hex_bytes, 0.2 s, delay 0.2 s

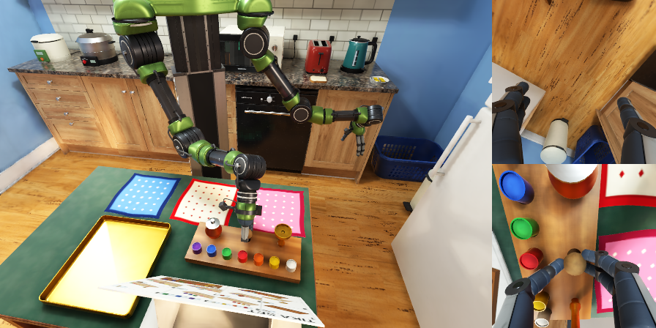R 0 672 469, 0 100 0, 12 0 99, 25, tips 0 -22 145, 12 19 146, -12 20 147. L 581 762 1095, 0 100 0, -32 0 95, 126, tips 0 75 145, 12 -74 147, -12 -74 147. Base. Camera 1534, 0 63 78, 100 0 0

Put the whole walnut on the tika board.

80380480A800800800EC3800800800800800800800800800800800800800800800000800800800800800800800800800800800800
